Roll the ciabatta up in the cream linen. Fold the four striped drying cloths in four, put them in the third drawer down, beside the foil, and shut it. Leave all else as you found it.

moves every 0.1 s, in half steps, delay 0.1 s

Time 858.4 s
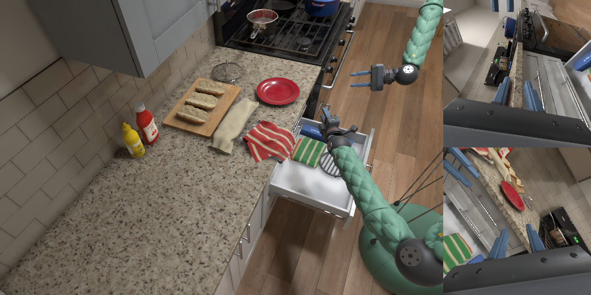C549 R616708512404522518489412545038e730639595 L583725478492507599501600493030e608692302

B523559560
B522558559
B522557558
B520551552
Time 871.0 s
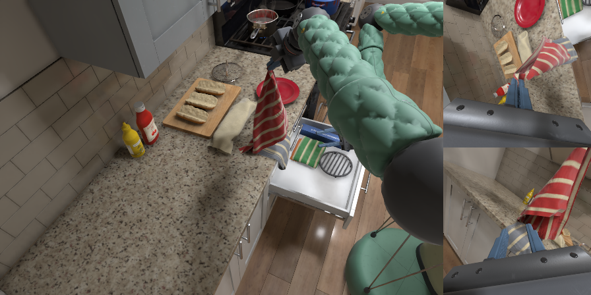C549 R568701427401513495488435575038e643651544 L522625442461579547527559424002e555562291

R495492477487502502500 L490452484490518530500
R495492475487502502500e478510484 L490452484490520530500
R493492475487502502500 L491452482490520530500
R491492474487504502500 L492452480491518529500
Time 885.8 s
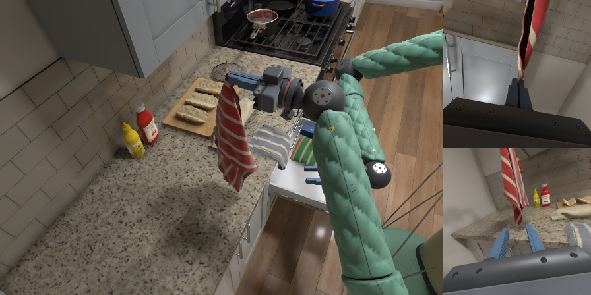C549 R548694386400500507507500600038e617683506 L492597392413500549451500413002e569654257

hold
hold
hold
hold
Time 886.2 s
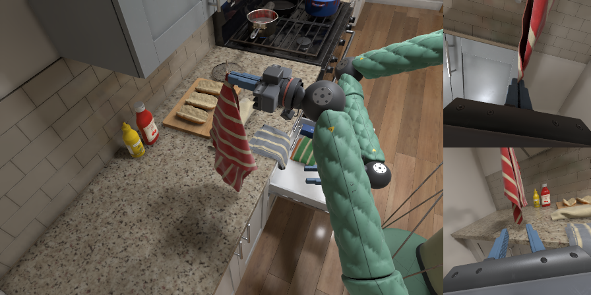C549 R548694386400500507507500600038e617683506 L492597392413500549451500413002e569654257

hold
hold
hold
hold
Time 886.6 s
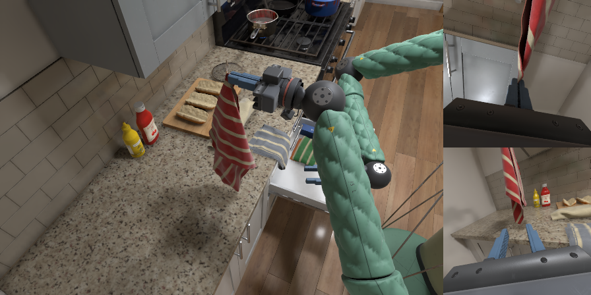C549 R548694386400500507507500600038e617683506 L492597392413500549451500413002e569654257

hold
hold
hold
hold
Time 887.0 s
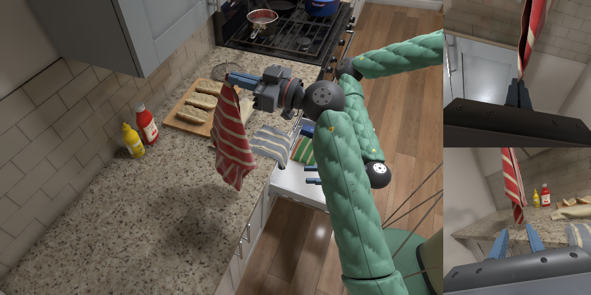C549 R548694386400500507507500600038e617683506 L492597392413500549451500413002e569654257

hold
hold
hold
hold
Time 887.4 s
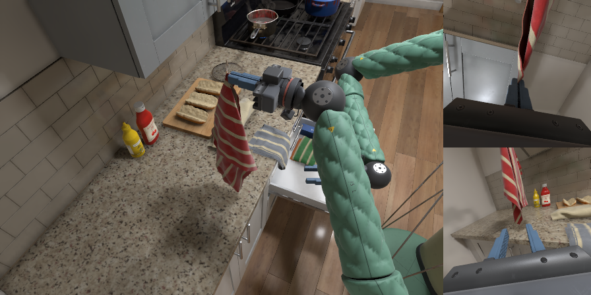C549 R548694386400500507507500600038e617683506 L492597392413500549451500413002e569654257

hold
hold
hold
R502496501
R494496504500498500500
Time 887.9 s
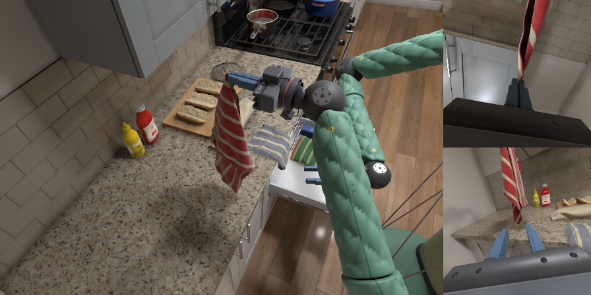C549 R548694386400500507507500600038e617683506 L492597392413500549451500413002e569654257

R484494510500496500500e492480512
R470494516500494500500e491470522
R460492521500492500500e495466528
R454490525500490500500e497462530
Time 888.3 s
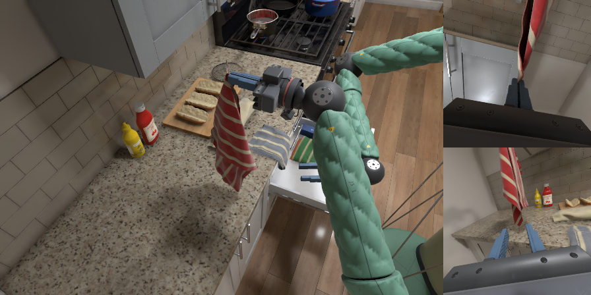C549 R541693389400500503503500600038e616677510 L492597392413500549451500413002e569654257

R452492525500488500500e496460532
R450490526499488502500e497460530
R452490526500488500500e500462527
R455492523500490500500e496464524
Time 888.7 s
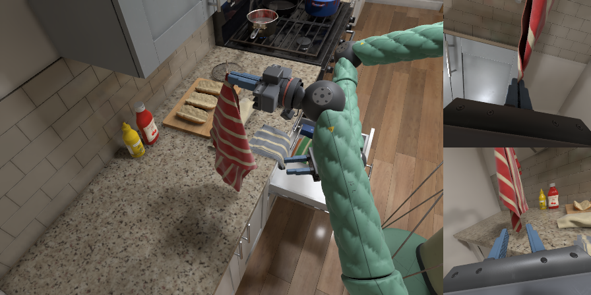C549 R530692395400500494494500600038e617669518 L492597392413500549451500413002e569653257

R460492521500490500500
R467492517500492500500
R477494512502496501500
R491496503502498501500
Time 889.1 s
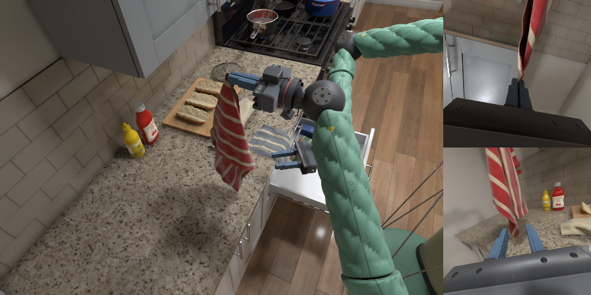C549 R522691399401500489489500599038e617664522 L492598393413500549451500413002e569654257

hold
hold
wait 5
R501496496
hold
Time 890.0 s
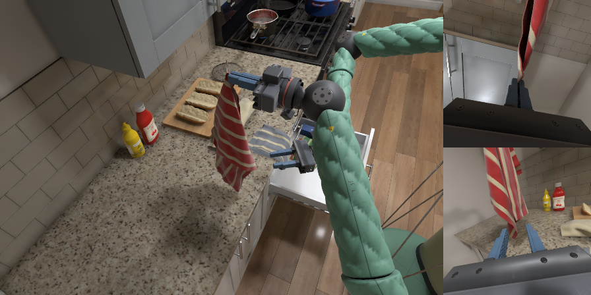C549 R522691399401500488488500599038e617664522 L492597393413500549451500413002e569654257

hold
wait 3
R495500496500504500493
R483504495500512500500
R471508491500520500500e467524454
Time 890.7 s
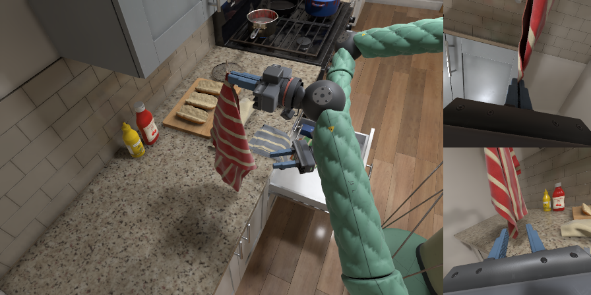C549 R521691399400500491491500600031e615665519 L492597393413500549451500413002e569654257

R462510488500524500500e460528441
R456510488500528500500e460532435
R459512489500528500500e464534434
R469508492500522500500e470526444
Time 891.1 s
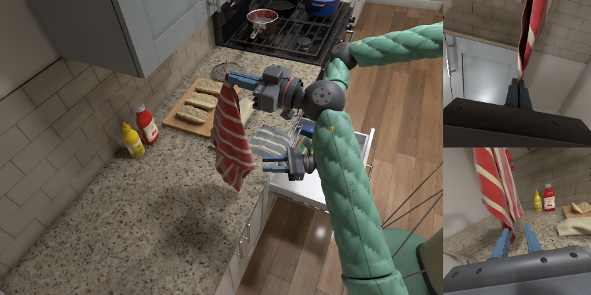C549 R511694397400500509509500600031e607672506 L492598392413500549451500413002e569654257

R481504494500514500500
R492498498500508500500
hold
hold
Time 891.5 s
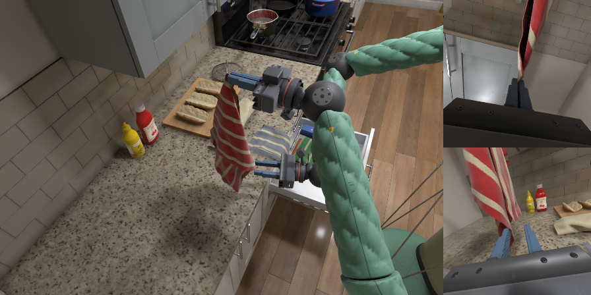C549 R507695396402500519519500598031e605674502 L492597392413500549451500413002e569654257

hold
hold
L503498499
hold
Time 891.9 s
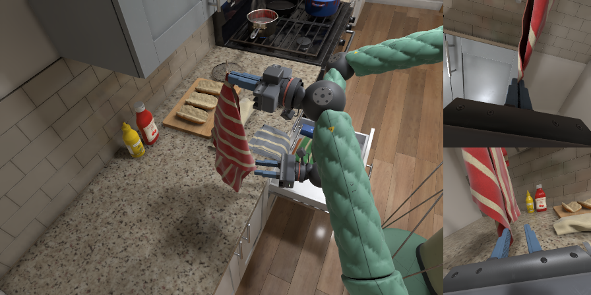C549 R508695396402500519519500598031e605674502 L492598392413500549451500413002e569654257

R500496500
hold
hold
hold
hold
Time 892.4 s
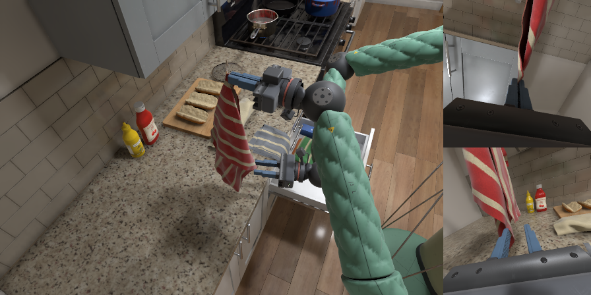C549 R507695396402500519519500598031e605674502 L492598392413500549451500413002e569654257

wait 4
R503500503500500500496
R501502509
R500504513
R496506513500502500500
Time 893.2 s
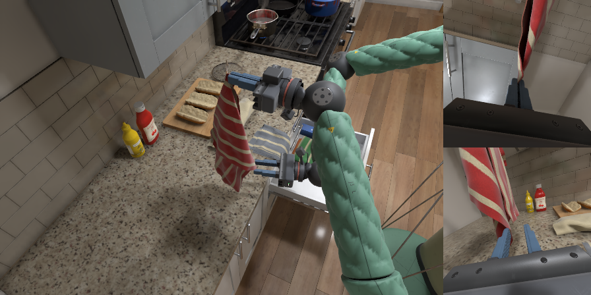C549 R507696398402500519519500598027e606674503 L492598392413500549451500413002e569654257

R490506512
R482502509
R477500507e489492494
R475500505e486492491
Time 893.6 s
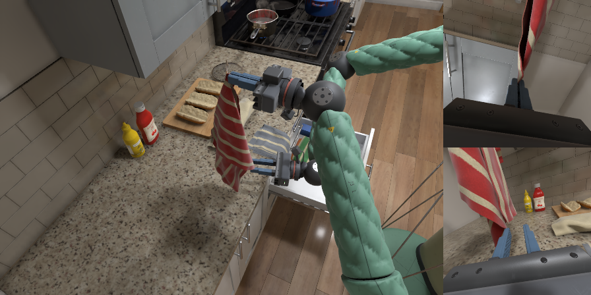C549 R503698400402500520520500598027e606673503 L492598392413500549451500413002e569654257

R478498503e487496489
R481498500e489498488
R485496493
R492496487
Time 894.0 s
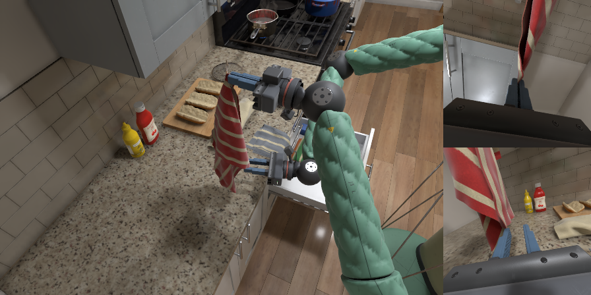C549 R498698400402500520520500598027e604672502 L492597392413500549451500413002e569653257

R494496486
R495496490
hold
hold
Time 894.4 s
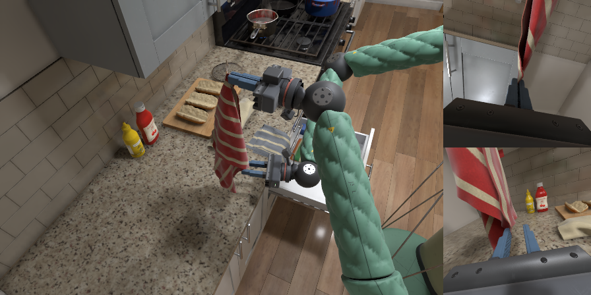C549 R497698398402500520520500598027e603673500 L492598392413500549451500413002e569654257

R503496499
hold
hold
hold
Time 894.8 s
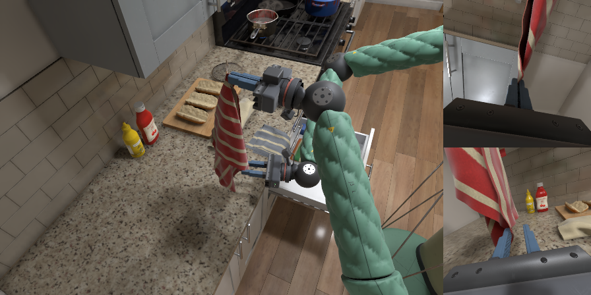C549 R497698398402500520520500598027e603673500 L492598392413500549451500413002e569654257

hold
hold
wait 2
R508498502
R513498506
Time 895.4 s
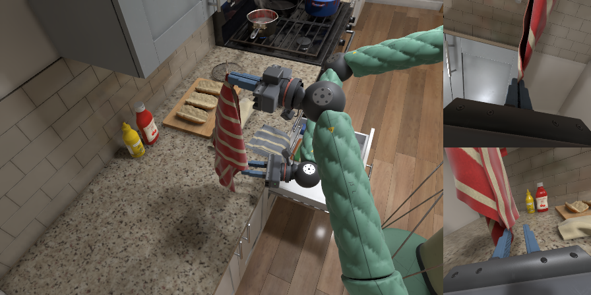C549 R497698399402500520520500598027e603673500 L492598392413500549451500413002e569653257

R515500511
R516500516
R516500516
R515498513
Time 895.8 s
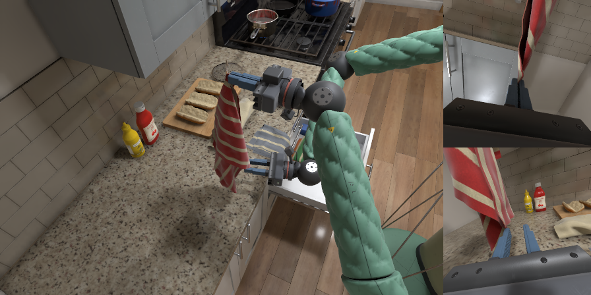C549 R500698402402500520520500598027e606673503 L492598392413500549451500413002e569654257

R512498510e500496506
R508500507e497494503
R505498504
R501496503
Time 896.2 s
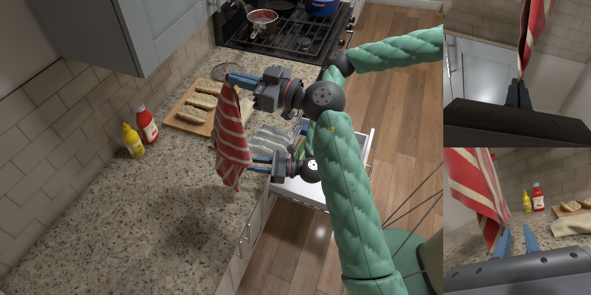C549 R502699403402500519519500598027e606672505 L492598392413500549451500413002e569653257

R493496502
R489498503
R489498501
R492496499
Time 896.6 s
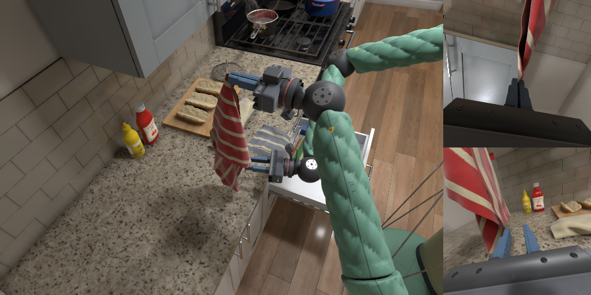C549 R499699404402500520520500598027e606672505 L492598392413500549451500413002e569654257

hold
hold
hold
hold
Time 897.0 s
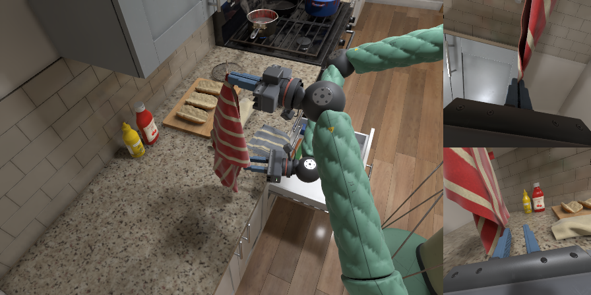C549 R499698404402500520520500598027e606672505 L492598392413500549451500413002e569654257

hold
hold
hold
hold
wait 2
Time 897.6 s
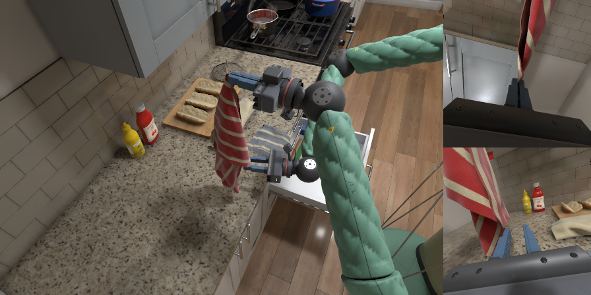C549 R499699404402500520520500598027e606672505 L492598392413500549451500413002e569654257

hold
hold
hold
hold
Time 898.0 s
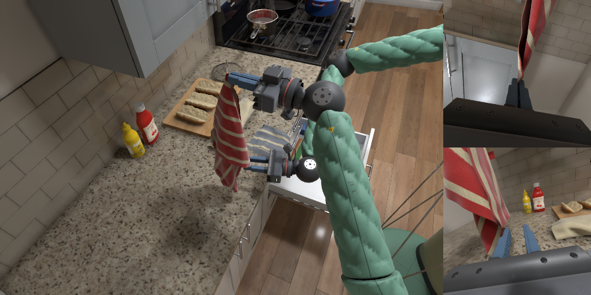C549 R499699404402500520520500598027e606672505 L492598392413500549451500413002e569654257

hold
R499498497500500500504
R496498494
R493496489
R490496486
R491496482499498502500
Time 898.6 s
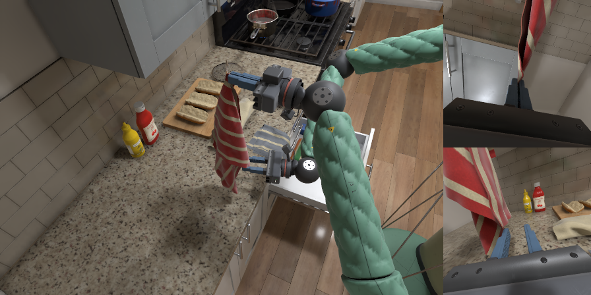C549 R497699403402500520520500598031e605673503 L492598392413500549451500413002e569654257

R493496481
R495496482e482500477
R497494482
R499494485
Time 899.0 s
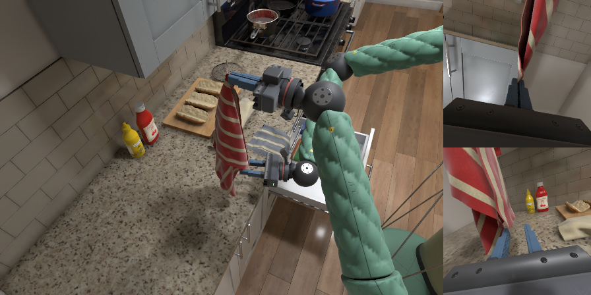C549 R495698399402500519519501598031e602673500 L492598392413500549451500413002e569654257

R501496490
R502496494
hold
hold
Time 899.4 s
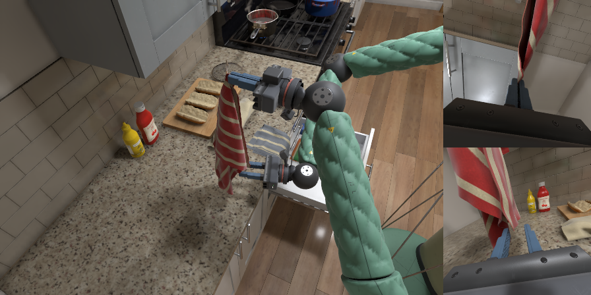C549 R495698397402500519519501598031e602673499 L492598392413500549451500413002e569654257

hold
hold
hold
hold
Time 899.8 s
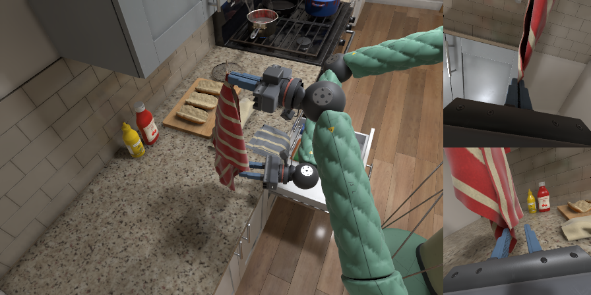C549 R495698397402500519519501598031e602673499 L492598392413500549451500413002e569654257

hold
hold
hold
hold
